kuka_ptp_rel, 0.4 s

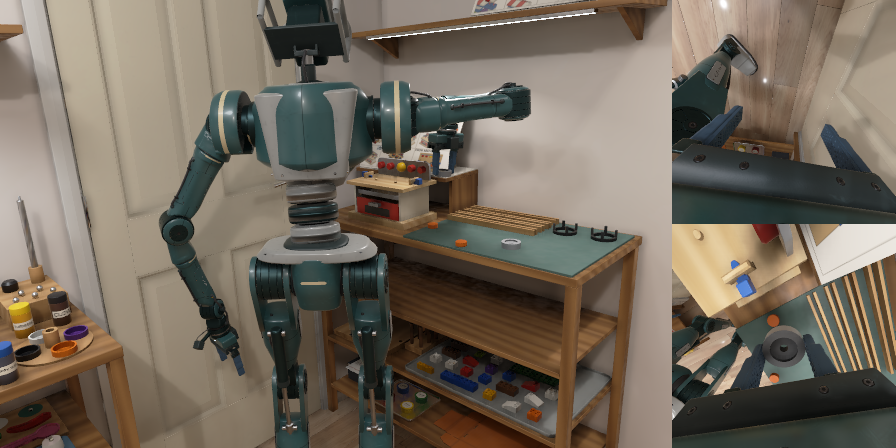R joints 99 74 -101 106 -84 84 -2, 421 -361 1055, 1 8 -100, 57 -82 -6, 53. L joints -10 35 -54 52 -130 10 147, 130 327 513, 14 -14 -98, 72 70 0, 110. Torso joints 490. Base. Camera -1325 -215 1387, 95 12 -28, 11 -99 -6

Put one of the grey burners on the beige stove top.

R: PTP_REL {A1 -2.24, A2 -19.18, A3 2.02, A4 -6.96, A5 -0.68, A6 0.56, A7 4.30}
R: GRIP(43.1)
L: PTP_REL {A1 0.01, A2 -0.03, A3 -0.01, A4 -0.05, A5 -0.02, A6 -0.03, A7 0.01}
